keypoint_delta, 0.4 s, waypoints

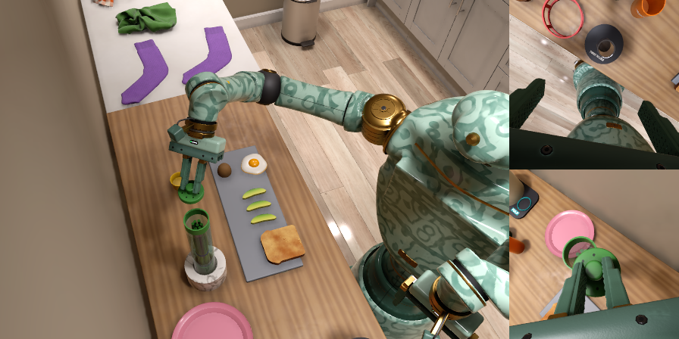R -137 832 561, -20 79 -58, -94 1 34, 20. L 319 831 256, 0 100 0, -65 0 76, 110. Base. Camera 1196, 1 81 59, 100 -1 0

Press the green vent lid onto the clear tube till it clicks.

R510522458481500507518499494 L500500500 B500500500
